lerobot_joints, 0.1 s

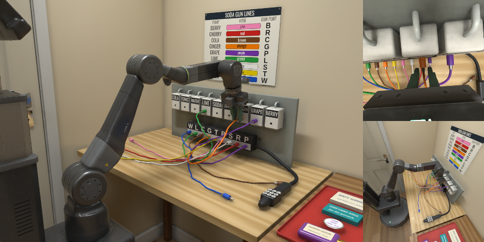R joints 8 40 44 3 79 -9, 716 -149 199, 30 0 -95, 1 -100 0, 22. Torso joints 264. Base. Camera -368 -861 501, 70 68 -24, 70 -72 1
{"j1.pos": 8.1, "j2.pos": 40.1, "j3.pos": 43.6, "j4.pos": 2.6, "j5.pos": 79.0, "j6.pos": -8.6, "grip.pos": 20, "t1.pos": 264.2, "forward.pos": 0.0, "left.pos": 0.0, "turn_left.pos": 0.0}

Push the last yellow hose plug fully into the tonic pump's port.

{"j1.pos": 8.4, "j2.pos": 39.0, "j3.pos": 43.9, "j4.pos": 3.1, "j5.pos": 79.8, "j6.pos": -10.4, "grip.pos": 20, "t1.pos": 264.2, "forward.pos": -0.1, "left.pos": 0.0, "turn_left.pos": 0.0}
